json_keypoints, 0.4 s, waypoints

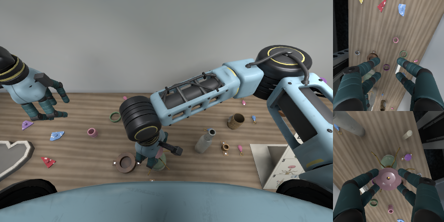R 238 41 219, -2 -5 -100, -91 42 0, 38, tips 19 -27 130, 19 27 130, -19 26 130, -19 -27 130. L 333 319 331, 1 -1 -100, 98 22 0, 34, tips 19 25 131, 19 -25 131, -19 -25 131, -19 25 131. Base. Head 0 60. Camera 119 2 685, 50 0 -87, 0 -100 0
{"right": {"points": [240.6, 47.7, 338.9, 264.5, 29.3, 219.2, 211.9, 53.6, 219.0], "thumb": [18.7, -27.2, 130.2], "index": [18.6, 26.9, 130.3], "middle": [-18.6, 26.2, 130.1], "ring": [-18.6, -27.1, 130.3]}, "left": {"points": [332.0, 319.5, 450.5, 359.0, 324.7, 330.7, 306.4, 312.8, 330.4], "thumb": [18.5, 24.9, 131.0], "index": [18.6, -25.2, 131.2], "middle": [-18.6, -24.7, 131.0], "ring": [-18.6, 24.9, 131.1]}, "base": [0.0, 0.0, 0.000], "head": [0.001, 1.050]}

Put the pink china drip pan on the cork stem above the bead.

{"right": {"points": [240.3, 46.8, 332.8, 257.5, 32.7, 212.9, 218.5, 50.7, 212.9], "thumb": [18.4, -18.4, 128.3], "index": [18.6, 11.9, 126.5], "middle": [-18.6, 11.4, 126.1], "ring": [-18.6, -12.2, 126.4]}, "left": {"points": [333.0, 318.6, 450.5, 358.9, 324.8, 330.5, 306.3, 312.9, 330.6], "thumb": [18.5, 25.5, 130.9], "index": [18.6, -24.6, 131.1], "middle": [-18.6, -24.5, 130.6], "ring": [-18.6, 24.5, 130.7]}, "base": [-0.3, 0.3, 0.000], "head": [0.001, 1.049]}
